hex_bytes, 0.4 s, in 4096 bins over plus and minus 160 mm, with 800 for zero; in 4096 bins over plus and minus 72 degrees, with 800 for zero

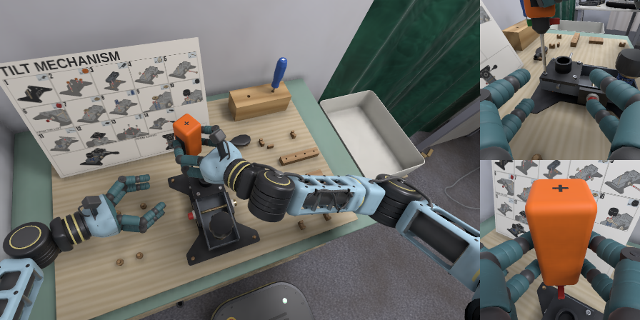R -57 475 293, -69 34 64, 68 0 74, 35, tips 18 -25 130, 19 26 131, -19 26 131, -19 -25 130. L -141 566 203, 81 22 55, 56 1 -83, 59, tips 19 38 131, 19 -38 131, -19 -37 132, -19 38 131. Base. Camera 692, 9 87 48, 99 -11 0

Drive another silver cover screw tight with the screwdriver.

87B7F27D0800800800D06800800800800800800800800800800800800800800800800800800778800800800800800800800800800800800800800800800
